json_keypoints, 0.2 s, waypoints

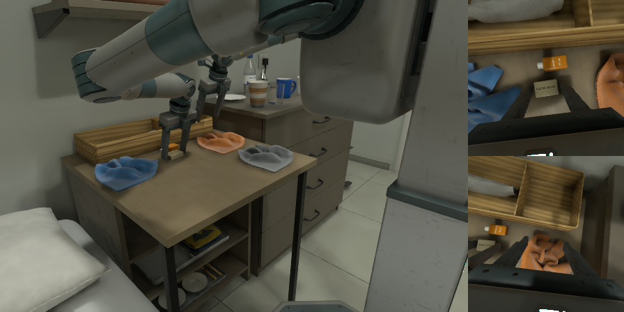R 726 -171 872, 38 0 -93, 4 -100 1, 93. L 686 31 780, 31 0 -95, 6 -100 2, 73. Base. Camera -176 597 1160, 65 -67 -37, -72 -70 -1
{"right": {"points": [681.3, -171.7, 983.4, 724.3, -115.1, 871.5, 728.6, -227.7, 873.0]}, "left": {"points": [648.4, 31.2, 893.6, 688.5, -15.4, 780.4, 682.7, 77.8, 778.6]}, "base": [0.0, 0.0, 0.000]}

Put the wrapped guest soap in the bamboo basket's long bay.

{"right": {"points": [681.9, -171.5, 983.7, 724.9, -115.1, 871.7, 728.2, -227.7, 872.9]}, "left": {"points": [647.9, 31.0, 893.2, 688.3, -12.3, 780.0, 682.9, 75.0, 778.5]}, "base": [0.0, -0.2, 0.000]}
